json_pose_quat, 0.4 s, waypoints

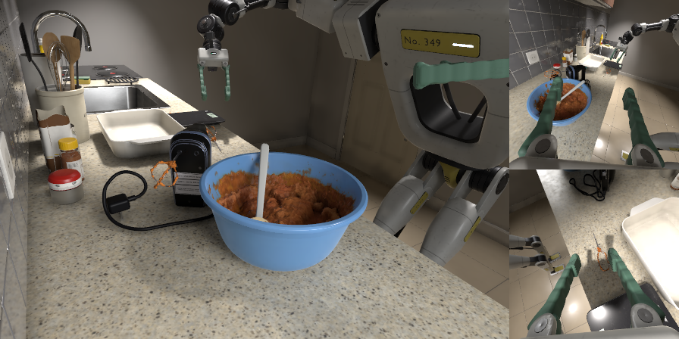R 555 -452 142, 21 63 -75, 95 -31 1, 58. L 519 243 318, 33 -92 -22, -94 -32 -4, 124. Camera 1019 547 381, -48 -77 -41, -86 51 5
{"right": {"position": [0.555, -0.452, 0.142], "rotation": [0.205, -0.756, -0.551, -0.287], "gripper": 0.058}, "left": {"position": [0.519, 0.243, 0.318], "rotation": [0.349, 0.630, -0.464, 0.516], "gripper": 0.124}}

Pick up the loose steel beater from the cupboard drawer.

{"right": {"position": [0.575, -0.471, 0.084], "rotation": [0.177, -0.730, -0.628, -0.203]}, "left": {"position": [0.520, 0.243, 0.318], "rotation": [0.349, 0.629, -0.464, 0.516]}}
